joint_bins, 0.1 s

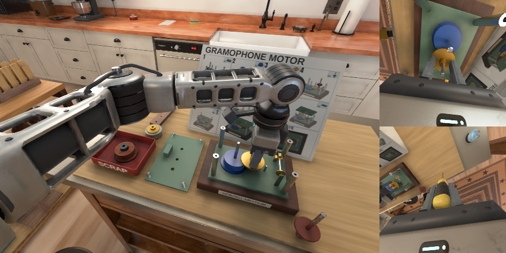R joints 127 65 -99 94 -73 113 -134, 403 -366 327, 2 -1 -100, -25 -97 1, 29. L joints 82 4 -84 76 81 -93 -18, 457 -42 96, 0 0 -100, 100 1 0, 34. Torso joints 490. Base. Head 18 41. Camera 120 26 461, 72 24 -66, 31 -95 0

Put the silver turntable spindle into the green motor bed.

128 128 128 128 128 128 128 44 131 127 131 128 130 124 128 79 128 128 128 128 128 128
